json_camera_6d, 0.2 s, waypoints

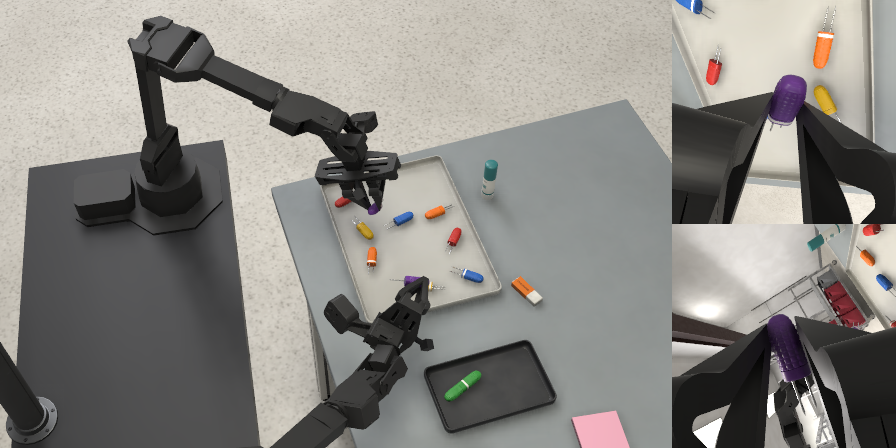R 134 98 1473, 41 -68 61, -24 56 79, 17. L 69 -37 1670, 35 63 70, -91 5 42, 17. Camera 1433, -4 -61 -79
{"right": {"position": [0.134, 0.098, 1.473], "rotation": [0.879, 0.472, -0.063, -0.243, 0.559, 0.793], "gripper": 0.017}, "left": {"position": [0.069, -0.037, 1.670], "rotation": [-0.228, 0.778, -0.585, -0.907, 0.048, 0.418], "gripper": 0.017}}

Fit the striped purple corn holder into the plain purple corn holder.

{"right": {"position": [0.133, 0.097, 1.473], "rotation": [0.881, 0.470, -0.061, -0.243, 0.558, 0.793], "gripper": 0.012}, "left": {"position": [0.054, -0.016, 1.618], "rotation": [-0.381, 0.660, -0.647, -0.807, 0.104, 0.582], "gripper": 0.012}}
